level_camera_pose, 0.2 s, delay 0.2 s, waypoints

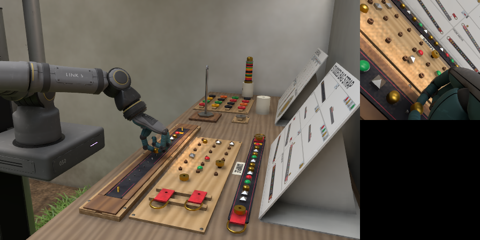R -60 334 808, 1 100 0, 95 -1 -32, 4, tips 15 26 90, 15 49 92, 6 37 55. Base. Camera 1140, 0 28 96, 100 -1 0
R485583452501600500595499468004t500500500i500500500m500500500 B500500500

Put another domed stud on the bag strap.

R484584452500600500595500468000t500502499i501497498m500500501
